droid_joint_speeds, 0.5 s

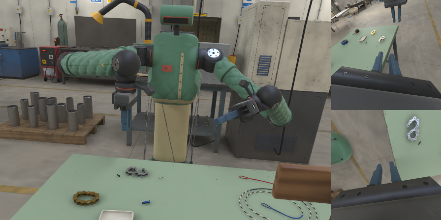R joints 88 29 -81 79 86 -98 143, 921 -118 108, -1 -1 -100, 100 -5 -1, 22. L joints 48 43 -34 98 99 -57 117, 883 198 137, 38 -85 -37, -88 -21 -42, 18. Torso joints 569. Camera 1645 60 409, -95 -6 -31, -8 100 5

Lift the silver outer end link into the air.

[-0.05, -0.34, -0.01, -0.49, -0.10, 0.08, 0.70, 0.80, -0.16, -0.24, 0.23, -0.25, 0.43, 0.24, 0.20, 0.84, 0.011]
